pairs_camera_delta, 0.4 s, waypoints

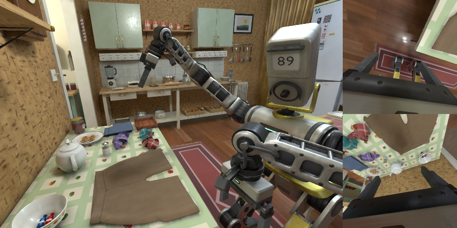R -126 -135 700, -43 87 23, 12 30 -94, 110. L 176 251 415, 3 95 31, -38 -28 88, 110. Base. Camera 1268, -4 -95 -31

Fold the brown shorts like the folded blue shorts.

R: position x=+0 y=+1 z=+0 rotation rx=-0.1 ry=+0.0 rz=-0.1 | L: position x=-1 y=+1 z=+0 | base forward=+7 left=+0 turn_left=-1.6
